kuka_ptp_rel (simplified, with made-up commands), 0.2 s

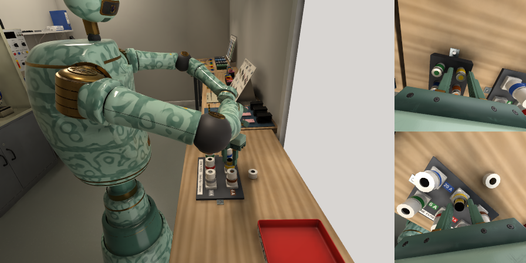R joints 76 25 -94 92 102 -95 -125, 454 -95 68, 0 0 -100, 67 -74 0, 34. L joints 90 20 -117 75 -106 71 -157, 515 131 48, 0 0 -100, -21 -98 0, 34. Torso joints 402. Base. Camera 234 -763 563, 13 88 -46, 98 -18 -6

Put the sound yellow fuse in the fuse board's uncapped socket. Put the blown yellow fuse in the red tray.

R: PTP_REL {A1 0.05, A2 -0.01, A3 0.04, A4 -0.10, A5 0.12, A6 -0.05, A7 -0.08}
R: GRIP(0.2)
L: PTP_REL {A1 0.03, A2 -0.22, A3 0.03, A4 -0.03, A5 0.02, A6 0.10, A7 0.11}
L: GRIP(0.0)
